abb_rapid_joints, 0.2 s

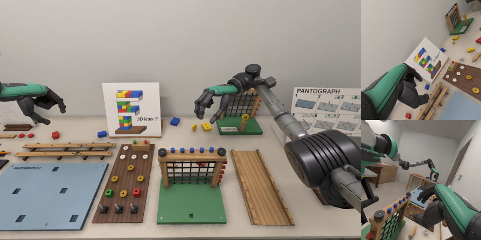R joints 68 13 -27 40 104 -113 -66, 510 -92 1042, -47 42 -77, -12 84 53, 34, tips 15 22 124, 23 72 126, 6 72 125, -10 40 66, -21 39 59. L joints 17 65 9 103 82 -73 -16, 497 393 1064, 13 -6 -99, -89 43 -14, 23, tips 16 -20 124, 15 -73 126, 6 -43 74, -10 -40 66, -21 -39 60. Torso joints 290. Base. Head 0 35. Camera 120 -7 1355, 77 1 -64, 0 -100 -1
T_ROB_R: MoveAbsJ [68.3,12.8,-26.8,40.0,104.4,-113.4,-66.1], vmax, fine, tool0;
T_ROB_R: g_MoveTo 34.5;
T_ROB_R: Set_thumb [15.1,22.2,123.9];
T_ROB_R: Set_index [23.5,71.6,125.5];
T_ROB_R: Set_middle [6.0,71.7,125.5];
T_ROB_R: Set_ring [-10.0,40.5,66.4];
T_ROB_R: Set_little [-21.5,39.3,59.1];
T_ROB_L: MoveAbsJ [17.4,65.4,9.2,103.0,82.0,-72.6,-15.8], vmax, fine, tool0;
T_ROB_L: g_MoveTo 23.1;
T_ROB_L: Set_thumb [15.6,-20.1,124.1];
T_ROB_L: Set_index [15.3,-73.2,125.7];
T_ROB_L: Set_middle [6.2,-43.2,73.9];
T_ROB_L: Set_ring [-10.1,-39.7,66.4];
T_ROB_L: Set_little [-21.5,-39.3,59.7];
Set_torso [289.7];
Set_base [0.0,0.0,0.0];
Set_head [0.1,35.3];

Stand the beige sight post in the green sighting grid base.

T_ROB_R: MoveAbsJ [68.0,13.0,-26.6,40.5,104.6,-113.5,-65.9], vmax, fine, tool0;
T_ROB_R: g_MoveTo 34.4;
T_ROB_R: Set_thumb [15.2,22.0,123.9];
T_ROB_R: Set_index [23.5,71.3,125.6];
T_ROB_R: Set_middle [5.9,71.1,124.8];
T_ROB_R: Set_ring [-10.0,40.5,66.6];
T_ROB_R: Set_little [-21.3,39.3,59.1];
T_ROB_L: MoveAbsJ [17.0,65.5,9.5,103.6,81.8,-72.6,-15.4], vmax, fine, tool0;
T_ROB_L: g_MoveTo 23.0;
T_ROB_L: Set_thumb [15.7,-19.7,124.2];
T_ROB_L: Set_index [15.3,-72.9,125.7];
T_ROB_L: Set_middle [6.2,-43.5,73.8];
T_ROB_L: Set_little [-21.3,-39.3,59.8];
Set_base [16.4,46.9,0.0];
